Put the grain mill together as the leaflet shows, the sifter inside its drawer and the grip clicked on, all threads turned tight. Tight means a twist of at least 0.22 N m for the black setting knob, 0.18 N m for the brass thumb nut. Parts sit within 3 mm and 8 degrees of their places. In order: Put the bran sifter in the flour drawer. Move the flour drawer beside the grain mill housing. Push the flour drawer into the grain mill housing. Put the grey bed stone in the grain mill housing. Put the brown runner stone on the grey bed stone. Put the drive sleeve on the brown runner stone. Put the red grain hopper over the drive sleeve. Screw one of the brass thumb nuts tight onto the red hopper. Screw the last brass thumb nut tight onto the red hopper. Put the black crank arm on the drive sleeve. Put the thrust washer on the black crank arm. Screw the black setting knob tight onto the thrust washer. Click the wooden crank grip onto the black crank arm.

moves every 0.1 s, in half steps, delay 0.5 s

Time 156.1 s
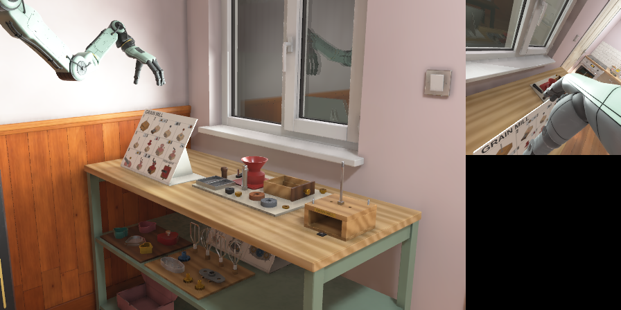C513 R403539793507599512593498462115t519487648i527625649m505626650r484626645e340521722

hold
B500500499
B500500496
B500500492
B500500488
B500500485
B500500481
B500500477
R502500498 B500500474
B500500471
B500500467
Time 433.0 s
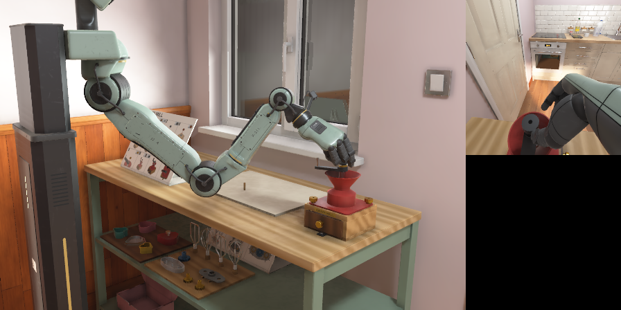C513 R581584599547583531553502415028t517522649i520586650m507552590r487549579e478602611

R531502500t507515498
R491500527
R456498551t499510499
R457498531t497501500
R472500495t496494501
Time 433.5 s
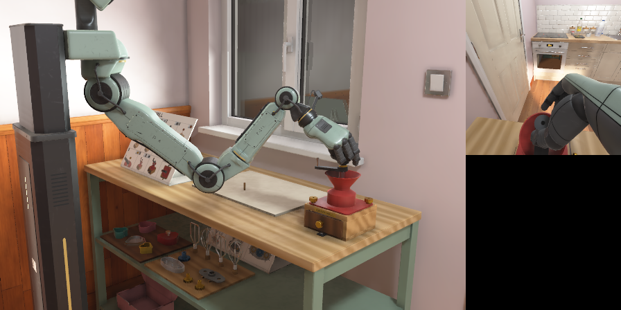C513 R589584603546583531553502415026t523524649i520586650m507552590r487549579e481598613

R474502479t496492501
R463500483i499494499
R460498496t499497501
R471500499i500493499
R512502470t500499500i500493499
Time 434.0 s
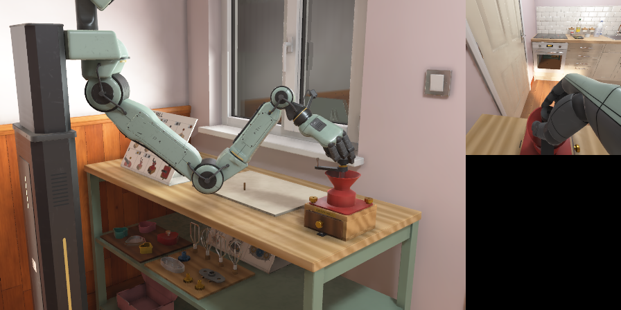C513 R582584608547583530552501415021t521531648i520591650m507552590r487549579e478602616

R544502447i500493500
R541500469i500498500
R526500504i500501500
R528502521t503507500i500502500
R537504517t506508500
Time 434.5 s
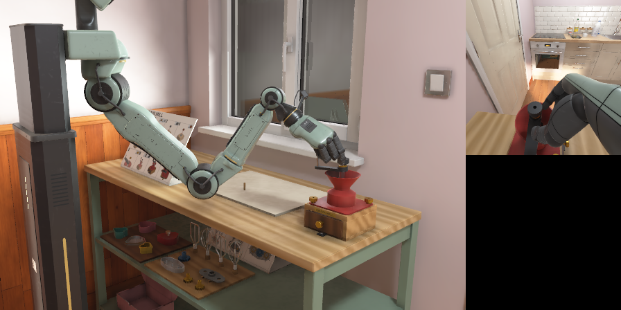C513 R577584604547583530552501415023t520526649i520586649m507552589r487549579e476604614

R542504504t506510500
R531502501t505512499
R491500529t502512499
R456498551t501510499
R457498531t499502499
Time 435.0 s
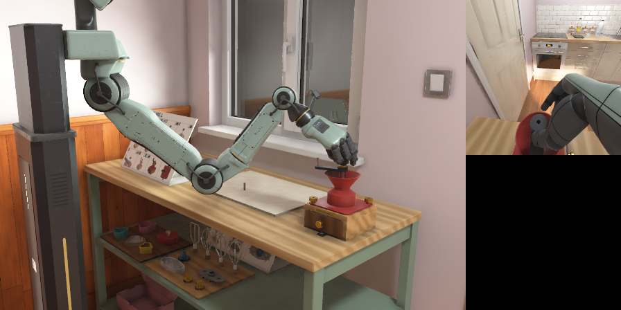C513 R586584603546583531553502415031t517519649i520585650m507552590r487549579e480599613

R472500495t498497500
R474502479t497495501
R465500483t498496501
R460498496i499494499
R469500499i499493499
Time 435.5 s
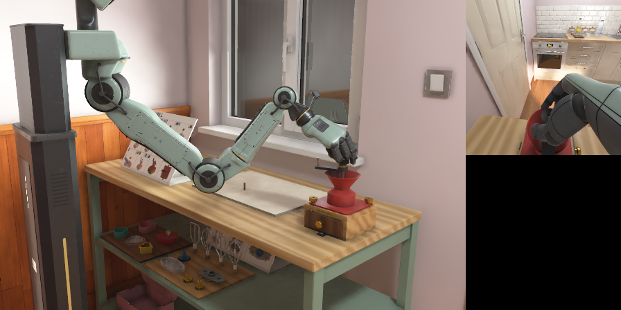C513 R583584609547583530552501415021t522531648i520590650m507552590r487549579e478601617

R509502471i500492499
R544502447
R543500469i500499500
R526500504i499502501
R528502521t504506499i500502500
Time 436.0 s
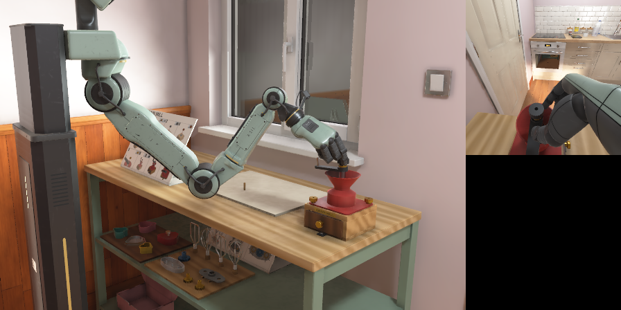C513 R576584605547583530552501415024t519526649i519587650m507552589r487549579e475605615

R536504519t506508499i500501500
R542504504t507510499
R531502500t506511499
R489500528t503512499
R456498551t501511499
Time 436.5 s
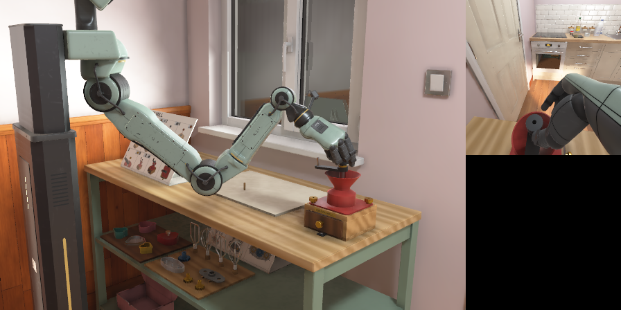C513 R583584602546583531553502415030t515519649i520586650m507552589r487549579e479600612

R459498531t499503500
R474500498t497497501
R472502479t497495501
R464500481t498496500i499495499
R460498496i499494499
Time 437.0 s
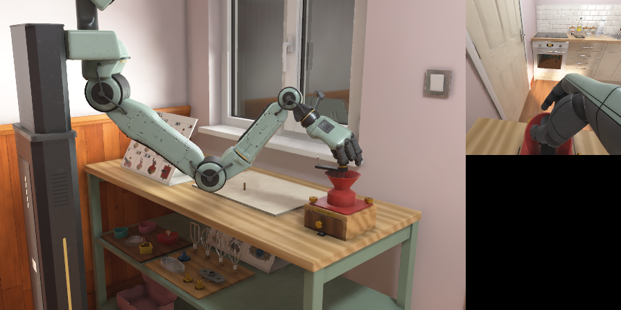C513 R585584608547583530552502415019t523531648i520586650m507552590r487549579e479600617

R471500501i500493499
R511502472
R544502447i500494499
R541500469i500499500
R526500504i500501500
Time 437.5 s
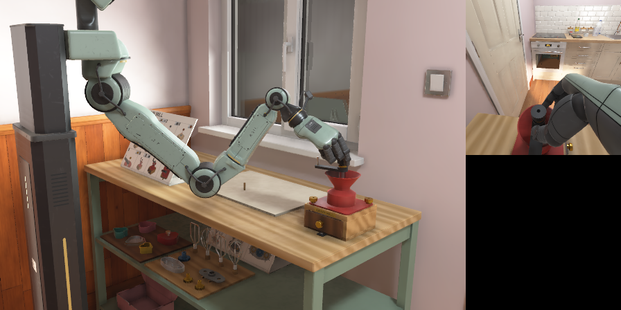C513 R577584606547583530552501415025t520527649i519590650m507552590r487549579e475605615

R528502519i500502501
R539504518t506507500
R542504504t507509500
R533502498t506512500
R499500512t503513499
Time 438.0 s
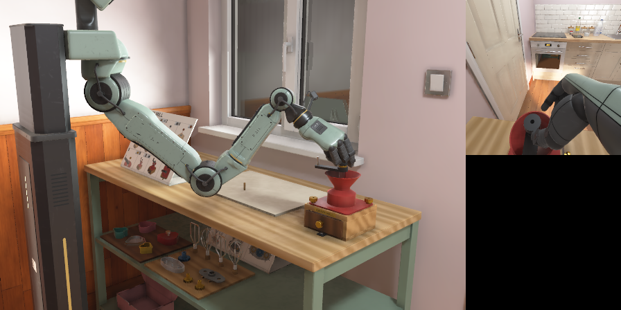C513 R582584600546583531553502415028t515521648i520585650m507552589r487549579e478601612

R469498525t500511499
R462498513
R468500494t498501500
R484500490t497497500
R495502495t497496500
